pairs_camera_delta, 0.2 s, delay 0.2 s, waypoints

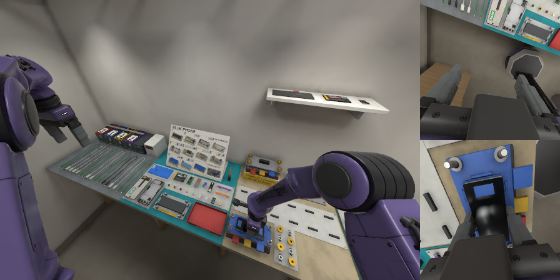R 186 398 642, 0 80 60, -35 56 -75, 55. L -479 1 489, 0 80 60, 98 13 -17, 94. Base. Camera 764, 0 -80 -60

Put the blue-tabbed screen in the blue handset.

R: position x=+0 y=+2 z=+0 rotation rx=+0.1 ry=-0.1 rz=-0.1 grip=+6 | L: position x=+0 y=+0 z=-1 | base forward=+0 left=+0 turn_left=-0.1
